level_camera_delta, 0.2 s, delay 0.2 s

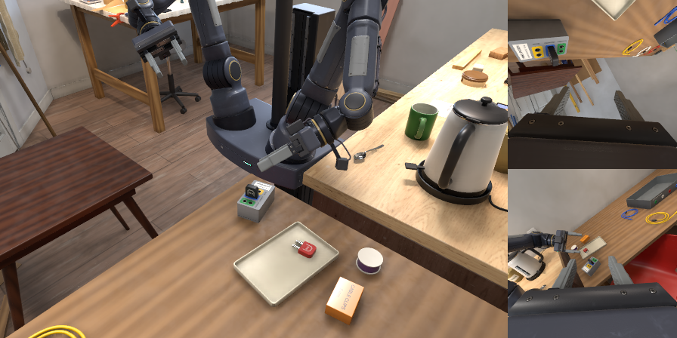R -201 332 869, 46 36 -81, -87 36 -34, 57. L 27 466 650, -86 47 -20, -7 -50 -86, 80. Camera 641, 0 60 80, 100 0 0

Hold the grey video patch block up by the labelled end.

R514512467503501498500 L470520495477519478500
